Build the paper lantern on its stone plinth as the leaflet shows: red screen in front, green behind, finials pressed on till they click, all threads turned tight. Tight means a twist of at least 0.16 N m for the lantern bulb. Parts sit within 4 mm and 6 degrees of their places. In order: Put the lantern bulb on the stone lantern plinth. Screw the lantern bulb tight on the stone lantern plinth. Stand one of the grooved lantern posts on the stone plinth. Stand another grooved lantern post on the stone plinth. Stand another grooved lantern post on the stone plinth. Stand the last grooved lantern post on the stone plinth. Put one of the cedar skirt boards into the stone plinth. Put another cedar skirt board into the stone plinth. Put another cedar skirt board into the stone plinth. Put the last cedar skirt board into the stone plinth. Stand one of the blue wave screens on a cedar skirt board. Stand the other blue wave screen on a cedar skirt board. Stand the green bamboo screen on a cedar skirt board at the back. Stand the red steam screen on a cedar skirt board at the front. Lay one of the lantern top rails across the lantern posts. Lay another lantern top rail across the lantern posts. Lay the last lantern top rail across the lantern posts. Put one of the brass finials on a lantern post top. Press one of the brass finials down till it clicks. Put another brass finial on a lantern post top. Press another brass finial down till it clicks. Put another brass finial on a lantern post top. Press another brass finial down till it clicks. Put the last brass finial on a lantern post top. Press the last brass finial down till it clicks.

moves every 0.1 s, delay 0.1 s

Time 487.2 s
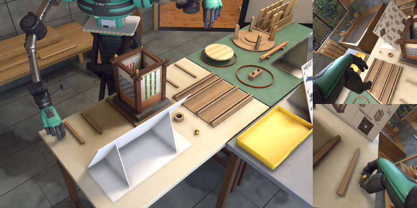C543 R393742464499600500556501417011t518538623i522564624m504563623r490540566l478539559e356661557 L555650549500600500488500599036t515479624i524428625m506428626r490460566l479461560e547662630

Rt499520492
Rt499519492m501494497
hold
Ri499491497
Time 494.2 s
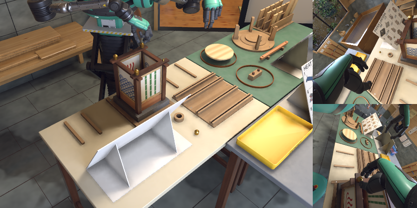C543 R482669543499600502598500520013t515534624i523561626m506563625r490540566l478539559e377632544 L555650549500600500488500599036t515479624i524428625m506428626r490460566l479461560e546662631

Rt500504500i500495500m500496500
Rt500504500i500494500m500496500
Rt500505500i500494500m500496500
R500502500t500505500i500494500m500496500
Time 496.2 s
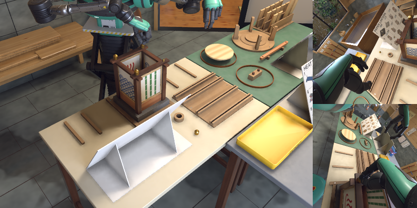C543 R483670543501600502598498520000t514543624i524549625m506553625r490540563l478540557e377633544 L556650549500600500488500599036t515479624i524428625m506428626r490460566l479461560e546662630

hold
hold
hold
R500495500t502505498i499497499m500500499 L500495491
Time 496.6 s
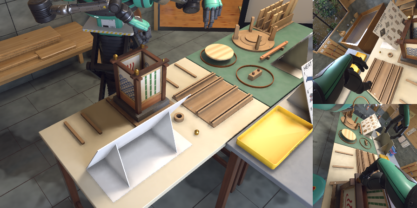C543 R483670543501600501598498520000t514543624i524549625m506553625r490540563l478540557e377633545 L555650549500600500488500599036t515479624i524428625m506428626r490460566l479461560e546662631

R498488498t501496499i501507501m500507500r500500501l501499501 L499488482
R493484491500501500500t501484500i502516501m500515501r500500502l500500501 L497480469
R485485482t500480500i500516499m500517501l500500502 L496475458e526471464
R474484471500503500500i500517500r500500502 L496471448e526466454
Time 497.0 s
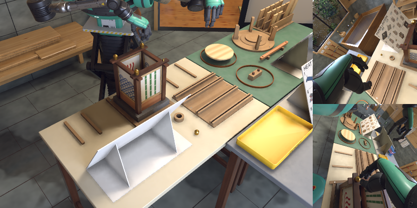C543 R480665540501600501598499519017t515531624i525561626m506566625r490540565l478540559e375632545 L555642537499600500488500599036t515479624i524428625m506428626r490460566l479461560e555653621

R465485462500504501500i499511499m500506500r500500501 L496470442e522463449
R458487457500506500500 L496471439e516462449
R456492456500506500500 L496473438e509464447
R455497456500507501500l501499500 L497476437
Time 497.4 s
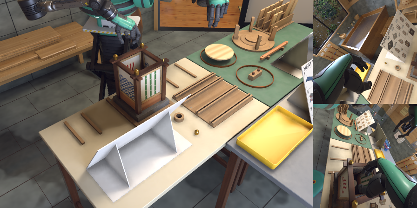C543 R466660525501600501599499512033t515523624i524571626m506571625r490540566l478540559e367631546 L554631515499600501488499599036t515479624i524428625m506428626r490460566l479461560e561641604

R454502457500507501500 L499480435
R453506457500507501500e478502507 L501487434
R453509457500508501500e482502506 L502493434
R454511458500509501500e483503507 L503504436
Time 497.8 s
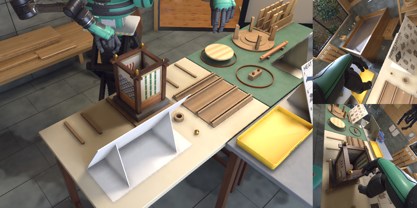C543 R447662506500600501600500502034t515522624i524571625m506571625r490540566l479539560e357632548 L553624488499600501488499599036t515479624i524428625m506428626r490460566l479461560e561626583

R455511459499509501500e488504505 L505515441
R458509462499508501500e492501503 L506530451
R464505466500507501500 L506541461498501500500
R473501473500506501500 L506553473499504500500
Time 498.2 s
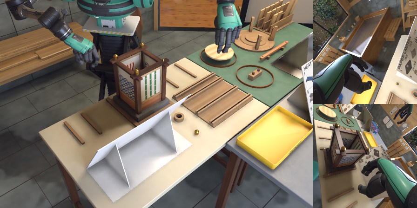C543 R428666489500600501599500490034t515522624i524571625m506571625r490540566l479539559e351633550 L554632465499600501488499599036t515479624i524428625m506428626r490460566l479461560e554618566

R483499481 L504560483499507500500
R492499491 L502564492499510500500
L500564498499512500500
R500499500 L498564503499513500500
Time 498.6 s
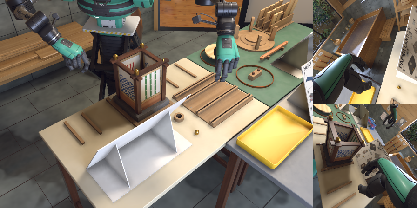C543 R422666482499600501599501486034t515522624i524571625m506571625r490540566l479539559e352632550 L555660457499600501502499600036t515479624i524428625m506428626r490460566l479461560e554624565

L497563506499513500500
L496563508499513500500
L494562509499513500500e502508503
L493562511499512500500
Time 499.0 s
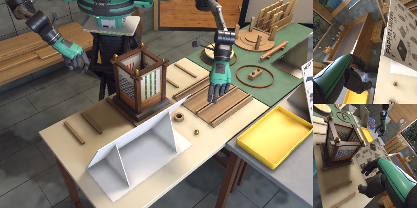C543 R422666482499600501599501486034t515522624i524571625m506571625r490540566l479539559e352632550 L553687460500600500522500598036t515479624i524428625m506428626r490460566l479461560e555629566

L492561511499512500500
L491563513500512500500
L490560512500511500500
L490556512500509500500
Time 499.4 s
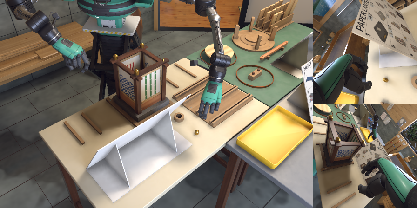C543 R422666482499600501599501486034t515522624i524571625m506571625r490540566l479539559e352632550 L549710464500600500536500593036t515479624i524428625m506428626r490460566l479461560e554633565

L490549511500508500500
L493537508
L496525505
L498512502
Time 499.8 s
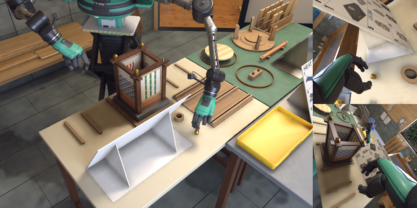C543 R422666482499600501599501486034t515522624i524571625m506571625r490540566l479539559e352632550 L546729468500600500544500590036t515479624i524428625m506428626r490460566l479461560e552640562

hold
hold
hold
hold
L500509500
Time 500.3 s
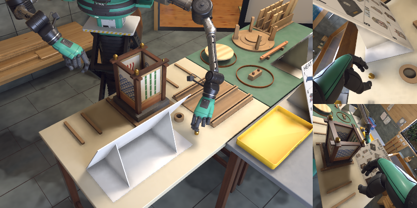C543 R422666482499600501599501486034t515522624i524571625m506571625r490540566l479539559e352632550 L546731468500600500544500590036t515479624i524428625m506428626r490460566l479461560e551642561

L500517499
L499522500e491509490
L500519500e492508491
L500511500500500500500e495507495
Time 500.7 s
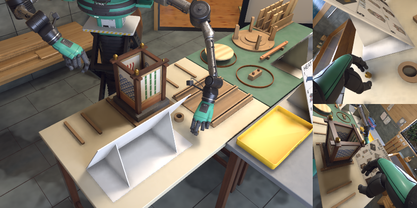C543 R422666482499600501599501486034t515522624i524571625m506571625r490540566l479539559e352632550 L545738468499600500544500590036t515479624i524428625m506428626r490460566l479461560e549645559

L500505501
hold
hold
Lt501492500i497505500m498506500
Lt501489500i498507499m498508498
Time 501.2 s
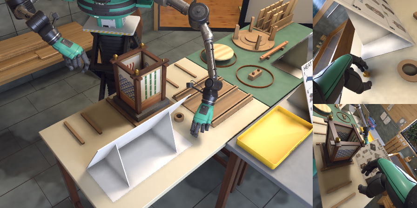C543 R422666482499600501599501486034t515522624i524571625m506571625r490540566l479539559e352632550 L546740468499600500544500590036t515479624i524428625m506428626r490460566l479461560e547646558

Lt502483497i499509498m498509497
Lt502482496i500510497m499509496
Lt503483495i500509497m500509496
Lt502482494i500509497m501509496
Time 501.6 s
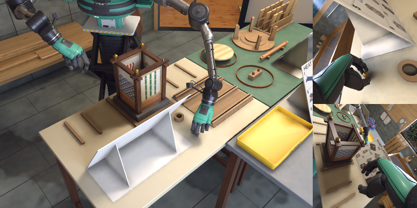C543 R422666482499600501599501486034t515522624i524571625m506571625r490540566l479539559e352632550 L546740468499600500544500590014t517465623i522436624m504437623r490460566l479461560e547646558

Lt501481493i500509497
Lt499480492
hold
hold
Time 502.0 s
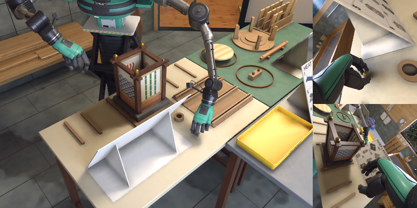C543 R422666482499600501599501486034t515522624i524571625m506571625r490540566l479539559e352632550 L546740468499600500544500590012t518464623i523437624m504438623r490460566l479461560e547646558

L500491500t500481493
L500483501500502500500
L503476502500509500500
L505473505500516500500
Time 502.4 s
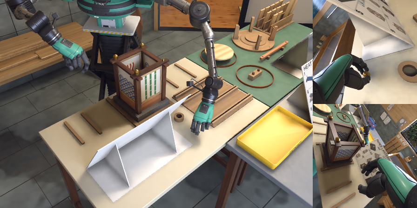C543 R422666482499600501599501486034t515522624i524571625m506571625r490540566l479539559e352632550 L546737468500600500545500589011t517463623i523436624m504437623r490460566l479461560e549644559

L507471508500522500500
L507470511500527500500
L505469513500530500500
L503469515501531500500
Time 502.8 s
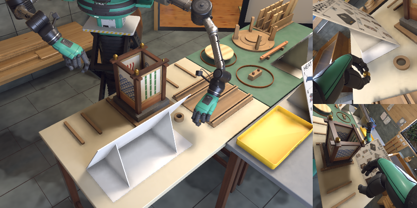C543 R422666482499600501599501486034t515522624i524571625m506571625r490540566l479539559e352632550 L548724472500600500573500568011t517463623i523436624m504437623r490460566l479461560e550641560

L499469516501530500500
L497469517501530500500
L494468518501530501500e499489495
L491468518502530500500
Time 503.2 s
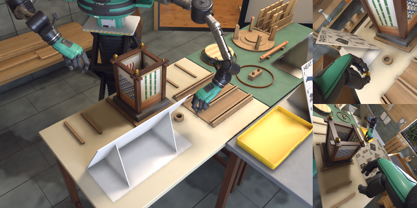C543 R422666482499600501599501486034t515522624i524571625m506571625r490540566l479539559e352632550 L548712478501600500594499535011t517463623i523436624m504437623r490460566l479461560e550639559

L489468518501530500500
L487468518501529500500
L485469519502529500500
L483469519502529500500
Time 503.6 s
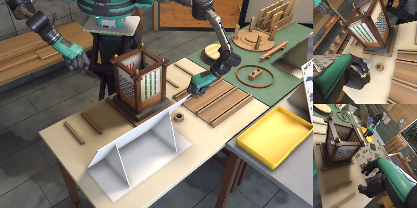C543 R422666482499600501599501486034t515522624i524571625m506571625r490540566l479539559e352632550 L544699486501600500600499493011t517463623i523436624m504437623r490460566l479461560e551634559

L482470519501529500500
L480471519501529500500
L478471519501529500500
L476472520502528500500
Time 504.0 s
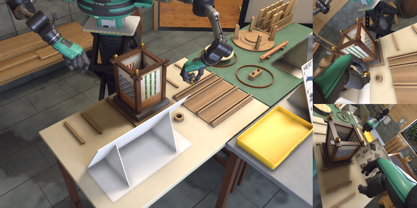C543 R422666482499600501599501486034t515522624i524571625m506571625r490540566l479539559e352632550 L537687494502600500588498453011t517463623i523436624m504437623r490460566l479461560e552631560

L475473520502528500500e500490500
L473475519501528500500
L472477519501528500500e499486498
Re500499500 L471479519501527500500e497479497
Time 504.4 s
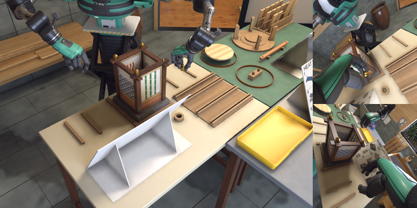C543 R422666482499600501599501486034t515522624i524571625m506571625r490540566l479539559e352632550 L527675502503600500562498422011t517463623i523436624m504437623r490460566l479461560e552628560

Re500500500 L470482519501525500500e496476496
L470487519501523500500e495479497
L473493517502517500500e496487497
L476499514501510500500e497494497
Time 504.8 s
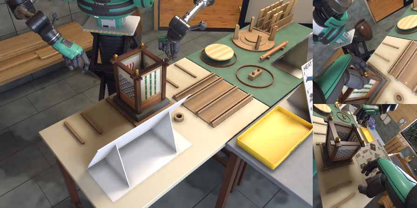C543 R422666482499600501599501486034t515522624i524571625m506571625r490540566l479539559e352632550 L514668510504600500526499403011t517463623i523436624m504437623r490460566l479461560e550618559

L484506510
L492510505
L497508502501500501500
hold
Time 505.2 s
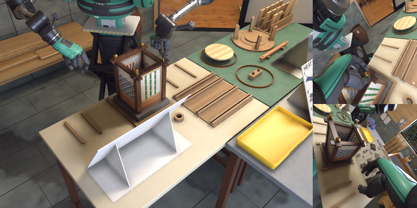C543 R422666482499600501599501486034t515522624i524571625m506571625r490540566l479539559e352632550 L508670514504600500520499402011t517463623i523436624m504437623r490460566l479461560e550618558

hold
hold
L500500499500500501500
L500501499500500502500
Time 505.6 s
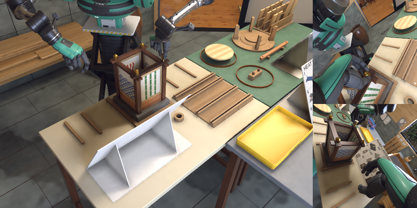C543 R422666482499600501599501486034t515522624i524571625m506571625r490540566l479539559e352632550 L508671514503600501520500402011t517463623i523436624m504437623r490460566l479461560e550619558

L500500499
hold
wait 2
L499501500
L499503500501500499500
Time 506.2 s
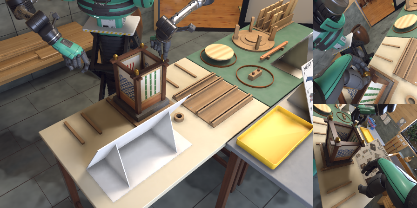C543 R422666482499600501599501486034t515522624i524571625m506571625r490540566l479539559e352632550 L507671514501600501520501402011t517463623i523436624m504437623r490460566l479461560e550619558

L500504500
L500505500
L500505500
L500505500
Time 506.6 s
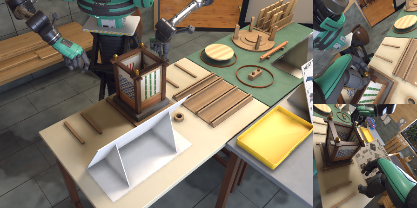C543 R422666482499600501599501486034t515522624i524571625m506571625r490540566l479539559e352632550 L507673513502600502520501402011t517463623i523436624m504437623r490460566l479461560e549619557

L500504500
hold
L500499500
hold
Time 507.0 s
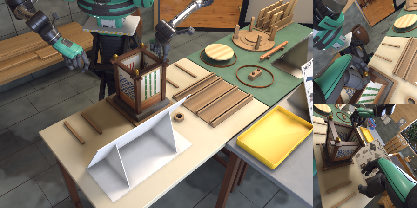C543 R422666482499600501599501486034t515522624i524571625m506571625r490540566l479539559e352632550 L507674513502600502520501402011t517463623i523436624m504437623r490460566l479461560e549619557

L500500500
hold
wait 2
Lt500488496i499505498m500505498
Lt500498500i500501500m500501500
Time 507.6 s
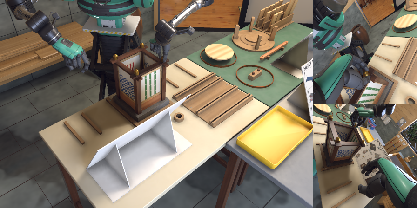C543 R422666482499600501599501486034t515522624i524571625m506571625r490540566l479539559e352632550 L507674513502600502520501402012t517463624i523436624m504437623r490460566l479461560e549619557

Lt500501500i500499500m500499500
Lt500501500i500499500m500499500
Lt500502500i500498500m500498500
Lt500502500i500498500m500497500
Lt500504500i500496500m500496500
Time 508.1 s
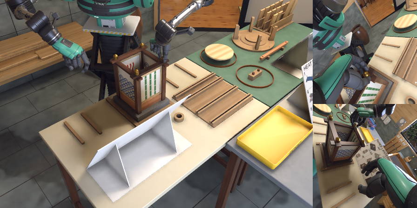C543 R422666482499600501599501486034t515522624i524571625m506571625r490540566l479539559e352632550 L507674513502600502520501402017t517466624i524434624m504435623r490460566l479461560e549619557

Lt500505500
Lt499507500i500497501m501498501
Lt498506500i500499501
Lt498505500i500500501m502499502
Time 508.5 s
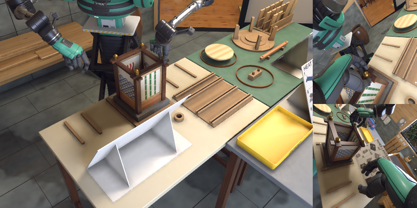C543 R422666482499600501599501486034t515522624i524571625m506571625r490540566l479539559e352632550 L507674513502600502520501402027t517472624i524430625m505431624r490460566l479461560e549619557

hold
L500498501
L500493501
L500489501
